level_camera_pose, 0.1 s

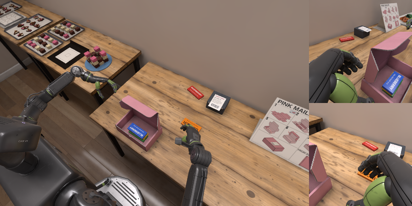R 68 827 408, -46 82 34, 42 -13 90, 64, tips 16 7 125, 21 86 125, 4 86 125, -13 86 122, -27 89 109. L -341 816 696, 36 72 -59, -91 13 -40, 64, tips 15 -7 124, 21 -86 125, 4 -87 125, -13 -87 122, -28 -89 109. Base. Camera 1842, -6 80 60, 100 8 0
R517707352454582534542487590064t500500500i500500500m500500500r500500500l500500500 L415704424536572441409513460064t500500500i500500500m500500500r500500500l500500500 B500500500

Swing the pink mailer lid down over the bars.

R508705354439575526526487596064t501500499
